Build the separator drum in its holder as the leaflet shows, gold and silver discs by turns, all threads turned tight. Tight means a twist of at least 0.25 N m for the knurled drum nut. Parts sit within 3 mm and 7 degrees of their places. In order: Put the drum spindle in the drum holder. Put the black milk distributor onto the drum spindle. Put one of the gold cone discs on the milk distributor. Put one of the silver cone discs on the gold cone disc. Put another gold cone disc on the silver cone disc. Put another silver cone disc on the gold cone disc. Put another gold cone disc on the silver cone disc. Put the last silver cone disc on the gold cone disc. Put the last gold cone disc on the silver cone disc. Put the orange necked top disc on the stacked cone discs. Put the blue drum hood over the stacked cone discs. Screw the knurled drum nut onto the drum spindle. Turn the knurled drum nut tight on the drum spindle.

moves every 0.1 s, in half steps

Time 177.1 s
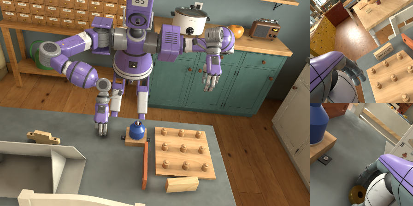C538 R466717458499600500503500400038t515521625i524574626m506573625r490541566e395647504 L578644474500600500488500599046t515484625i524423626m507423626r490460566e615628553

Rt501512497i499495498m500496498r500500497
Rt501517496i499491498m500491498
Rr500500497
R500492500i499491499r500500497
R500478500
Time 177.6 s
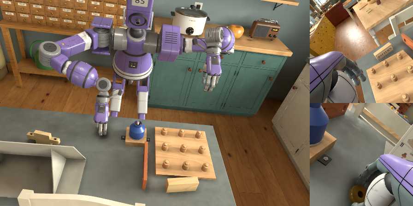C538 R466716458499600500503500400033t515524624i524572625m506571625r490541561e395647504 L578644474500600500488500599046t515484625i524423626m507423626r490460566e615628553

R500460500r500500497
R500446500
R500446500r500501497
R500458500
R500474498
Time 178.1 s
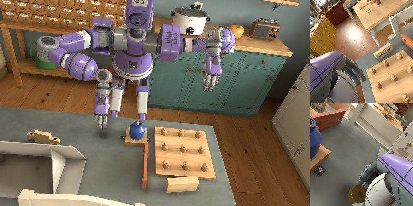C538 R466703458500600500503500400033t515524624i524571625m506571625r490542557e393641505 L578644474500600500488500599046t515484625i524423626m507423626r490460566e615628553

R500490500r500501499
hold
hold
B501501500
B509503500
B522506500
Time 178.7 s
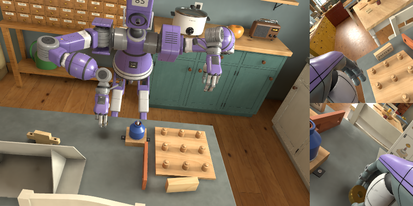C538 R466703458499600500503500400033t515524624i524571625m506571625r490542556e394641504 L578644473500600499488501599046t515484625i524423626m507423626r490460566e616628552

B537510500
B547514500
B552515500
B550515500
B540512501
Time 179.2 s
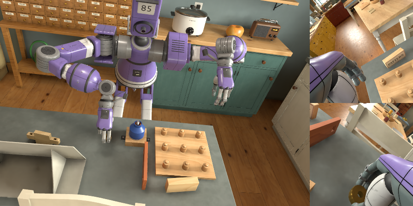C538 R474703432499600500503500400033t515524624i524571625m506571625r490542556e402641480 L587644448500600500488500599046t515484625i524423626m507423626r490460566e624628528

B527508501
B512503500
hold
hold
hold
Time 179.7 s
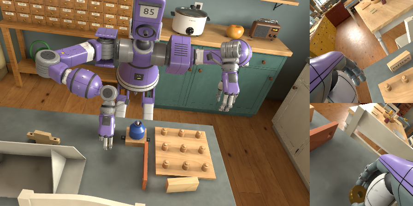C538 R476703426499600500503500400033t515524624i524571625m506571625r490542556e404641473 L589644442500600500488500599046t515484625i524423626m507423626r490460566e626628521

hold
hold
R500500500
hold
hold
R504478504500498500500
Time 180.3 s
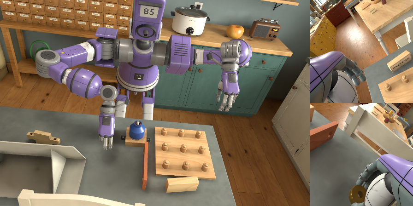C538 R476703426499600500503500400033t515524624i524571625m506571625r490542556e404641473 L589644442500600500488500599046t515484625i524423626m507423626r490460566e626628521

R510456508500492500500
R525438521500482500500
R541434533500474500500
R549440542500468500500
R551452544500466500500
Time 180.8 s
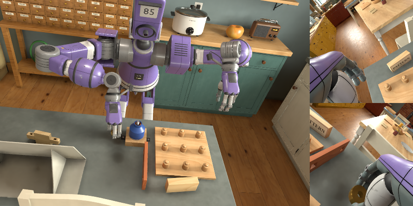C538 R484688433499600500522500402033t515524624i524571625m506571625r490542556e405634473 L589644442500600500488500599046t515484625i524423626m507423626r490460566e626628521

R551464544500466500500
R553470544502466498500e516476493
R553476544502466498500
R551480542500466500500
R551488542500466500500
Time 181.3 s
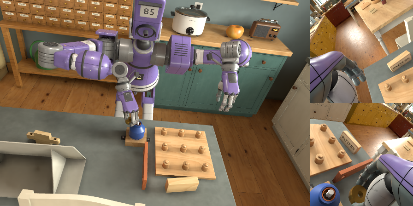C538 R498680444499600499551500414033t515524624i524571625m506571625r490542556e410628471 L589644442500600500488500599046t515484625i524423626m507423626r490460566e626628521

R549496540502468498500
R537506531502476498500
R521514519500486500500
R508512508500494500500
R502504502
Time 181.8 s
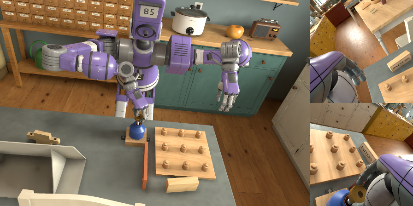C538 R506682451499600500567500425033t515524624i524571625m506571625r490542556e414629468 L589644442500600500488500599046t515484625i524423626m507423626r490460566e626628521

hold
hold
R500510500
R500522500
R500522502
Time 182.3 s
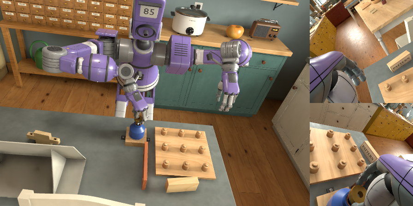C538 R506685451500600500567500425033t515524624i524571625m506571625r490542556e414631467 L589644442500600500488500599046t515484625i524423626m507423626r490460566e626628521

R500516500
R500512500
R500510500
R500506500
hold
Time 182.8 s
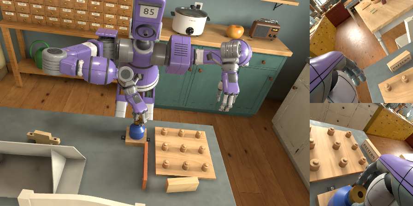C538 R506688451500600500567500425033t515524624i524571625m506571625r490542556e414633467 L589644442500600500488500599046t515484625i524423626m507423626r490460566e626628521

hold
R502500500500528500500
R502500500500558500500e547482478
R502502500500584500500
R502502500500600500500
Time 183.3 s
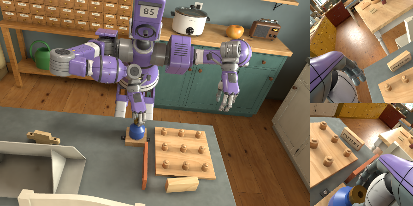C538 R507688451501600500526500403033t514524624i524571625m506571625r490542556e423630463 L589644442500600500488500599046t515484625i524423626m507423626r490460566e626628521

R502500500500608502500e617478466
R502500500500612502500e625448482
R502500500500614502500e622422502
R500500500500612502500t504515497m500492497r500501499e610430514
R500500500500610502500e590460513
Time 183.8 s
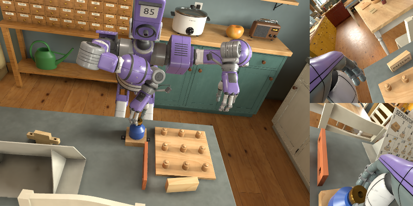C538 R507688451501600500430500429033t514524624i524571625m506571625r490543556e452617459 L589644442500600500488500599046t515484625i524423626m507423626r490460566e626628521

R502500500500612502500e576474513
R502500500502610500500
R502500500500614500500e538512499
R500500498502614500500
R502500498502610500500
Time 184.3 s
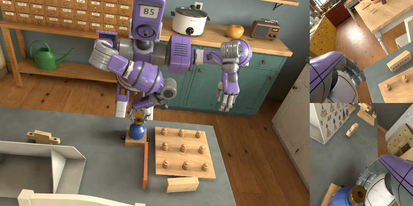C538 R507688451500600500403500524033t515524624i524571625m506571625r490543555e465617460 L589644442500600500488500599046t515484625i524423626m507423626r490460566e626628521

R500500500500608500500
R500500500500610500500
R500500498500612498500
R500500498500612498500
R500500500502612500500
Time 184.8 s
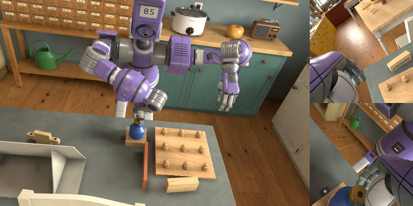C538 R507688451500600499472501596033t516524624i524571625m507571625r490543555e456622458 L589644442500600500488500599046t515484625i524423626m507423626r490460566e626628521

R500500500502606500500
R500500500500588498500
R500500500500570498500
R500500500500540500500
R500500500502514500500
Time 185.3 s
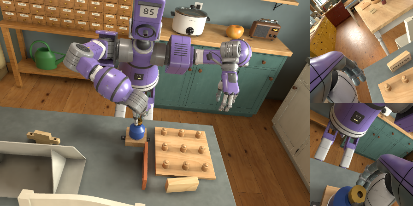C538 R506688451500600500534500594033t516523624i524571625m507571624r490543555e441621459 L589644442500600500488500599046t515484625i524423626m507423626r490460566e626628521

hold
R502500500500500498500
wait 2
R500500500t500511498i499494499m499495499
Rt500504500i500498500m500498500
R500502500t500499500i500501500m500501500
Rt500499500i500501500
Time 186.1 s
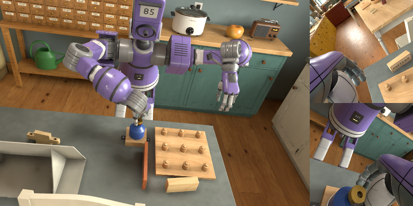C538 R506688451501600500534500594035t516522625i524572626m506571625r490543555e440621460 L589644442500600500488500599046t515484625i524423626m507423626r490460566e626628521

Rt500498500i500502500m500502500
Rt500498500i500503500m500503500
Rt500495500i500505500m500505500r500499502
Ri500503500m500503500r500499505
Rt499497500r500499505
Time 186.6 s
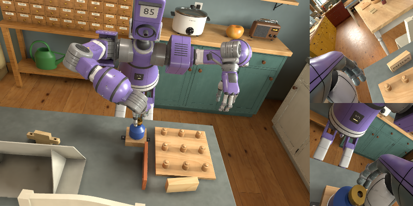C538 R506688451501600500534500594045t516517625i524577626m506576625r490542559e440621459 L589644442500600500488500599046t515484625i524423626m507423626r490460566e626628521

Rm500501501r500499505
Rr500499505
Rr500499504
R500502498500496502500r500499503
R500502498500474500500r500499502e526496497
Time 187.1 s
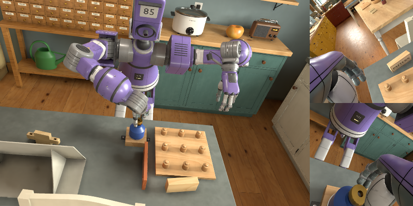C538 R506689451500600500531500595046t515516625i524577626m506577626r490541565e440622459 L589644442500600500488500599046t515484625i524423626m507423626r490460566e626628521

R500500500500448500500
R502500500498422500500
R502502500498404500500
R502500502500398502500
R502500502500396502500
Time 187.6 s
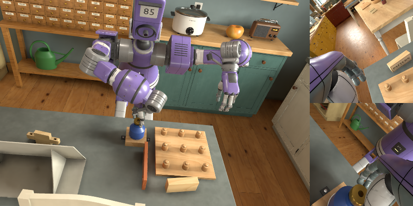C538 R507689451501600500452500588046t515516625i524577626m506577626r490540566e456623458 L589644442500600500488500599046t515484625i524423626m507423626r490460566e626628521

R502500500500396500500e552490506
R500500500500396500500
R500500502498394502500e526476511
R502500502498396500500e519460517
R500500502500396500500
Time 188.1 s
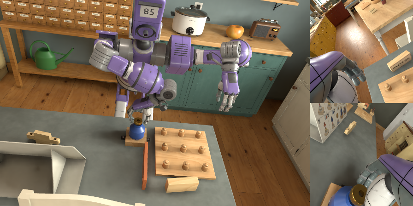C538 R507689451500600500400500508046t515516625i524577626m506577626r490540566e465617460 L589644442500600500488500599046t515484625i524423626m507423626r490460566e626628521

R498500502500398500500e490468512
R500500500500396500500
R500500502500396500500
R498500502500398500500
R498500500500398500500
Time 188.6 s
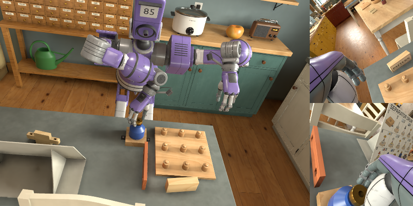C538 R507689451500600500438500422046t515516625i524577626m506577626r490540566e457611462 L589644442500600500488500599046t515484625i524423626m507423626r490460566e626628521

R500498500500398498500
R500498500500398498500
R498500500500400500500
R498502500500398500500e391514520
R498502500502396498500
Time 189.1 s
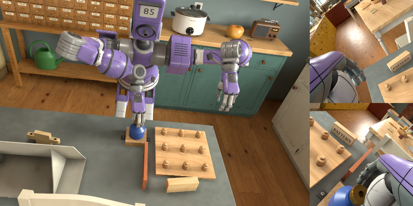C538 R507689451499600500530500405046t515516625i524577626m506577626r490540566e432612465 L589644442500600500488500599046t515484625i524423626m507423626r490460566e626628521

R498500498502398498500
R496500498500416498500e429516530
R498498496500434498500
R500498496500462498500
hold
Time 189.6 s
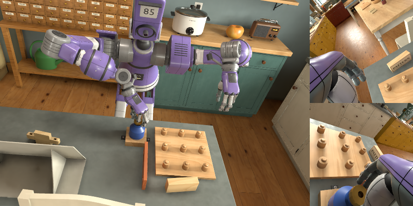C538 R506688451500600499579500439046t515516625i524577626m506577626r490540566e416616471 L589644442500600500488500599046t515484625i524423626m507423626r490460566e626628521

hold
hold
Rt500505500i500494500m500494500
hold
Rt500505500i500494500m500494500
Rt500505500m500496500
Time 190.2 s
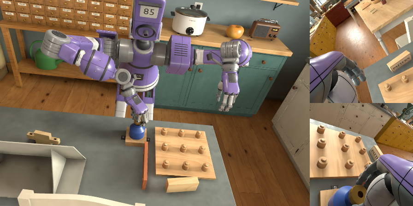C538 R506688451500600499579500438036t515521625i524571626m506572626r490540566e415616471 L589644442500600500488500599046t515484625i524423626m507423626r490460566e626628521

Rt500504499i499497499m500497499
Rt501510498i499494499m500495498r500500497
Rt501515496i499492498m500492497
Rt501515496r500500497
R500500500500514500500r500500497
R500500502500538500500r500500497
R500500502502566500500t501514497r500500497e543488481
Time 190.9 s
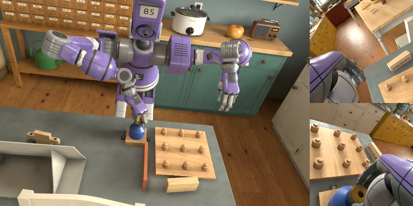C538 R506689451500600500570500429033t515523624i524570625m507571625r490540561e417616470 L589644442500600500488500599046t515484625i524423626m507423626r490460566e626628521

R502500502502588500500m499492497r500500497
R502500500500600502500
R502500500498606502500t503514497r500501498e609478470
R502500502500604502500
R502500500500606502500e609488486
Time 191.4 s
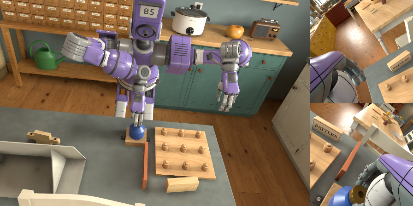C538 R506689451501600500486500401033t514523624i524570625m506571625r490541558e441612463 L589644442500600500488500599046t515484625i524423626m507423626r490460566e626628521

R502500500500604502500t503515497r500501499
R502500500500604502500
R502500500500604502500
R502500500500604502500r500501499
R502500500500606500500e542520495
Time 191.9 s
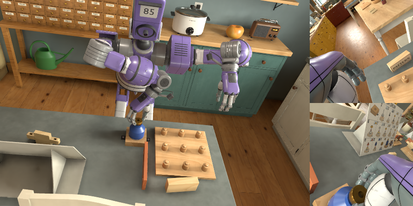C538 R507689451500600500415500447033t515523624i524570625m506571625r490542557e461615460 L589644442500600500488500599046t515484625i524423626m507423626r490460566e626628521

R502500500500604500500
R502500500502606500500
R502500500502604500500
R502500498500604500500e494516494
R502500498500604500500
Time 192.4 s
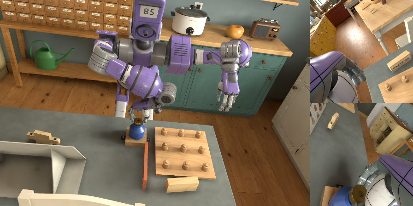C538 R507689451500600500413500550033t515523624i524570625m506571625r490543556e464621459 L589644442500600500488500599046t515484625i524423626m507423626r490460566e626628521

R500500498500606498500
R500500498500606498500
R500500498500604500500t501514497e442498500
R500500500500604498500
R500500500500594498500
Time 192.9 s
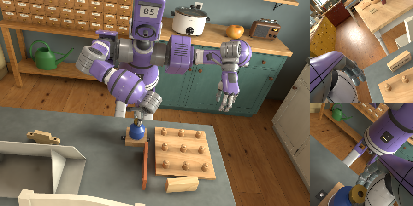C538 R506689451499600499484500599033t516523624i524570625m506571625r490543556e450622458 L589644442500600500488500599046t515484625i524423626m507423626r490460566e626628521

R500500498502580498500
R500498498502552498500
R500498500500524498500
hold
hold
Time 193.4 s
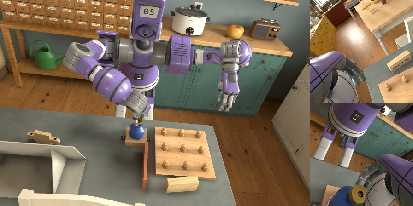C538 R506689451500600500534500594033t515523624i524570625m506571625r490543556e440621460 L589644442500600500488500599046t515484625i524423626m507423626r490460566e626628521

Rt501510498i499494499m500494499
Rt500503500i500498500m500498500
Rt500499500i500501500m500501500
Rt500499500i500501500
Rt500499500i500502500m500502500
Rt500498500i500502500m500502500
Rt500495500i500505500m500504500r500499502
Rt500496500i499504500r500499505
Rr500499505
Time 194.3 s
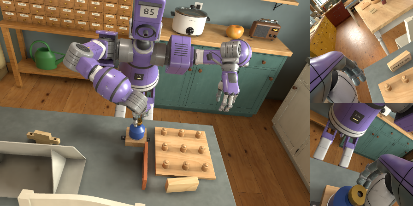C538 R506689451501600500534500594045t515517624i524577625m506576625r490542559e440621460 L589644442500600500488500599046t515484625i524423626m507423626r490460566e626628521

Rm500501500r500499506
Rr500499505
Rr500499504
R500500500500496502500
R500500500500474500500
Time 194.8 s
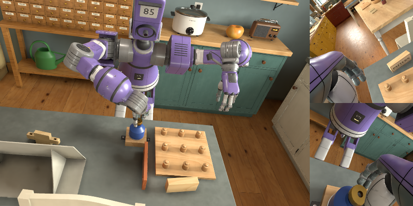C538 R506689451500600500533500594046t515516624i524577625m506577625r490540565e441621459 L589644442500600500488500599046t515484625i524423626m507423626r490460566e626628521

R500502500500448500500r500500501e546504492
R502502500500422500500
R502500500500404500500
R502500500498398500500
R502500500498396502500e564492504
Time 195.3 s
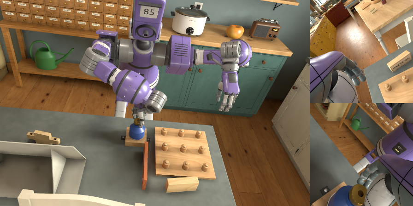C538 R507689451501600500452501588046t515516624i524577625m506577625r490540566e456623458 L589644442500600500488500599046t515484625i524423626m507423626r490460566e626628521

R502500502500396502500
R500500502500396502500
R500500500498396500500
R500500500498398500500e510474510
R500500502500396500500
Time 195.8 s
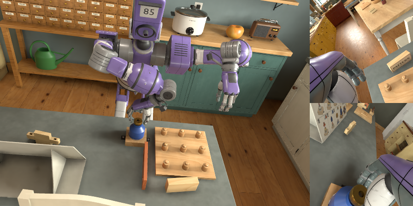C538 R507689451500600500400500509046t515516624i524577625m506577625r490540566e464619459 L589644442500600500488500599046t515484625i524423626m507423626r490460566e626628521

R500500502500396500500
R500500502500396500500
R500500502500398500500
R500500502500396500500e452474508
R498498500500398500500
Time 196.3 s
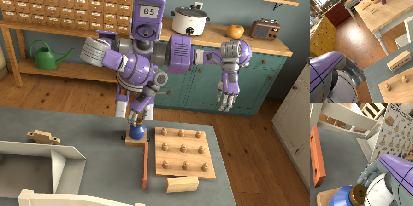C538 R507689451500600500437500422046t515516624i524577625m506577625r490540566e456613461 L589644442500600500488500599046t515484625i524423626m507423626r490460566e626628521

R498500500500396500500
R498500500500396498500
R498500500500396498500e397508517
R498500500500396500500
R498500500500396500500e393516530
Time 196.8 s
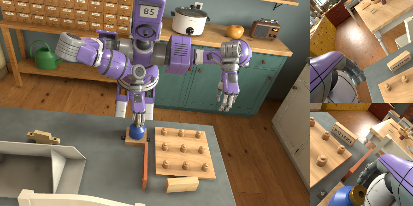C538 R507689451499600500531500405046t515516624i524577625m506577625r490540566e432613465 L589644442500600500488500599046t515484625i524423626m507423626r490460566e626628521

R498502500502400498500
R498500498502416498500
R498498496500436498500
R500498496500464498500
hold
